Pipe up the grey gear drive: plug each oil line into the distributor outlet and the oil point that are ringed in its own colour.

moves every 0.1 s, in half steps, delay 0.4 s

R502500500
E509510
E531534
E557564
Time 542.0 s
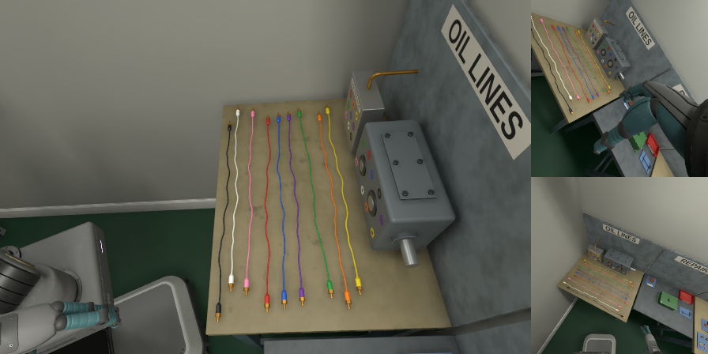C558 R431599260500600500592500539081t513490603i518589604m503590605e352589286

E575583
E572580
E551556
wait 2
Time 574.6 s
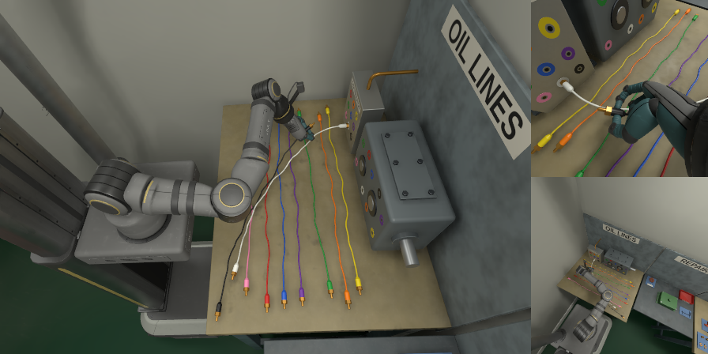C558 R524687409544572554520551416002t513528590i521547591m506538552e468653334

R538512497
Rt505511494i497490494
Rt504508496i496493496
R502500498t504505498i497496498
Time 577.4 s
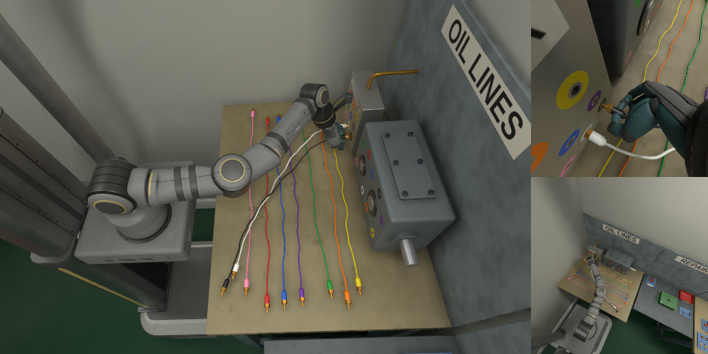C558 R546692406546572552504557418002t515529590i516548592m506538552e468650346

R520498499
R524498499
R526498497500502498500
hold
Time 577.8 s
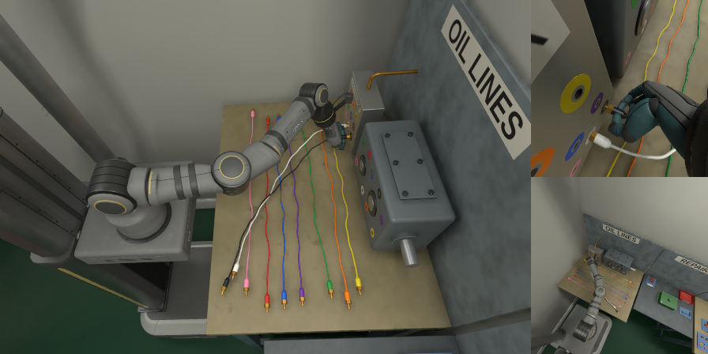C558 R548692407552570549501557418001t514529590i515548592m506538553e468650348

hold
hold
hold
R512500498
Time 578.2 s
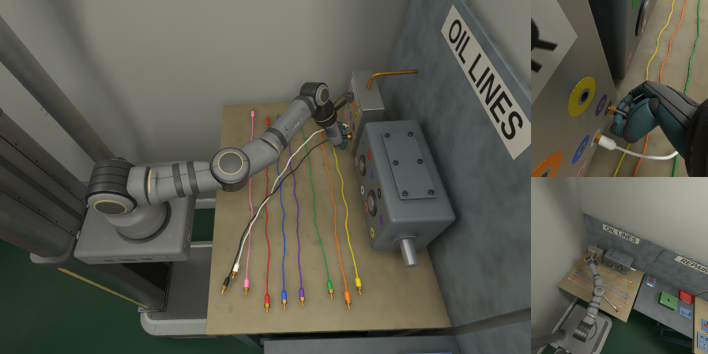C558 R550692407555569548499558418001t512530589i515549592m506538552e467649351

Re501484508
Re503468508
Re499452508
Re499446510
Re498454512
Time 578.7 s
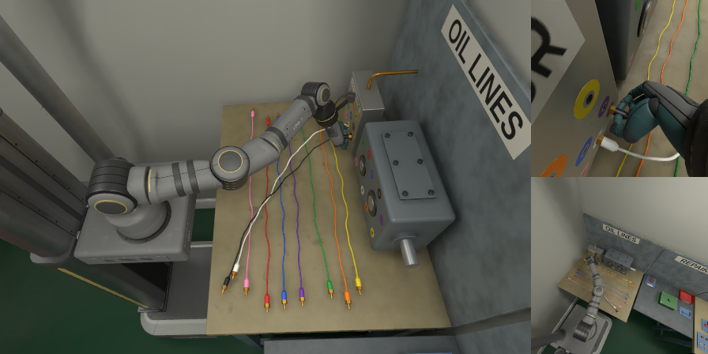C558 R550692407555569548499557418001t512530589i515549592m506538552e467649351

Re498454512
Re491414527
Re488410532
R514498496e483426539
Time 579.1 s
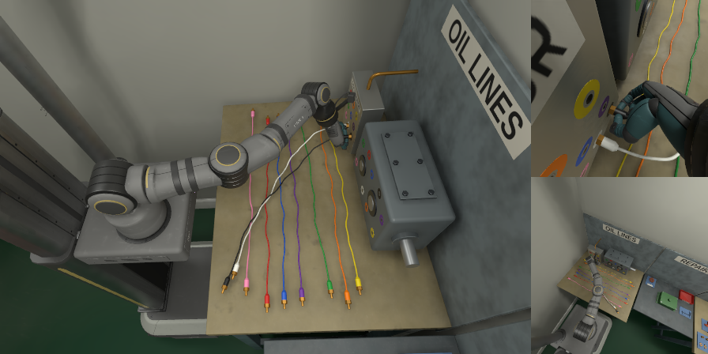C558 R550692407555569548499557418001t512530589i515549592m506538552e468645351

Re481448539
Re481462541
Re479470541
Re481478541
